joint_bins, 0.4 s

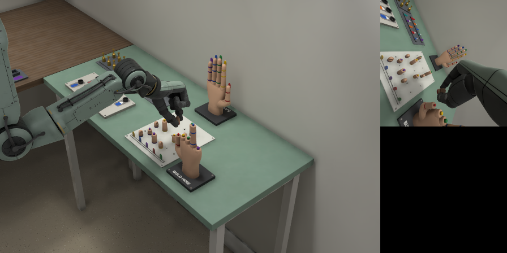R joints -8 -8 115 6 -63 -39, 543 81 156, 27 -24 -93, 77 63 6, 1, tips 20 42 148, 22 72 150, 8 53 76, -13 52 68. Torso joints 760. Base. Camera 75 -1067 1066, 32 73 -60, 91 -41 0

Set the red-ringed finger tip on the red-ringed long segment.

146 120 129 148 133 101 1 128 128 128 128 128 128 128 128 128 128 128 128 128 128 128 128
